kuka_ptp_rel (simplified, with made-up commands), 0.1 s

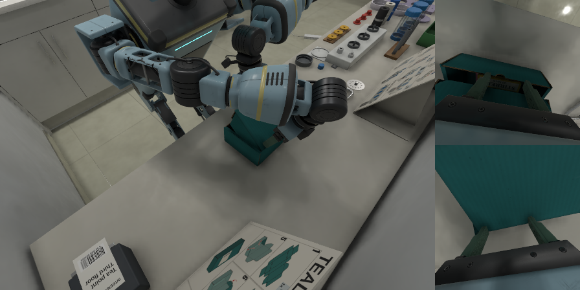R joints 132 -5 -99 29 -64 111 37, 601 -49 94, -42 0 -91, 2 100 -1, 85. L joints 146 15 -101 110 -83 79 93, 455 9 91, 16 0 -99, 1 100 1, 69. Torso joints 265. Base. Camera 773 -435 595, -45 38 -81, 70 71 -5

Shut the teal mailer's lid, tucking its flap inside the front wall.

R: PTP_REL {A1 1.36, A2 2.55, A3 -1.33, A4 5.96, A5 4.53, A6 -0.03, A7 3.67}
L: PTP_REL {A1 -0.11, A2 0.03, A3 -0.09, A4 0.07, A5 -0.11, A6 -0.10, A7 0.04}
SET_torso({t1 1.0})
